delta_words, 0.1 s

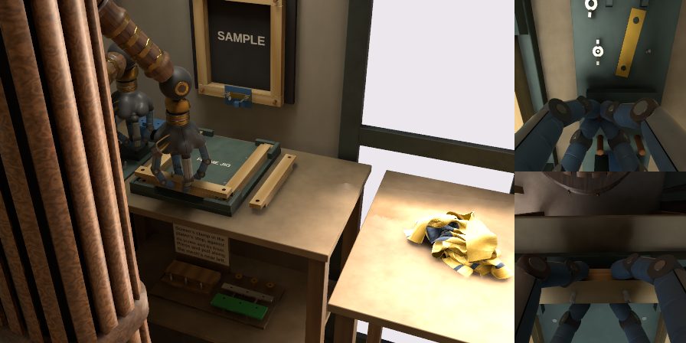R -210 840 1329, -2 100 0, -37 -1 93, 45, tips 0 -32 178, 32 -1 178, -1 33 178, -33 1 178. L -378 848 1549, 0 100 0, -92 0 -38, 4, tips 0 11 178, 12 0 178, 0 -12 179, -12 0 179. Base. Camera 895, -1 52 85, 100 1 0

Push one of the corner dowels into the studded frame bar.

R right 1 down 2 tipaway 0 close 15t500507497i491507496m506491496r511493495 L right 0 close 4t500484490i477499484m499525483r525500483 B500500500
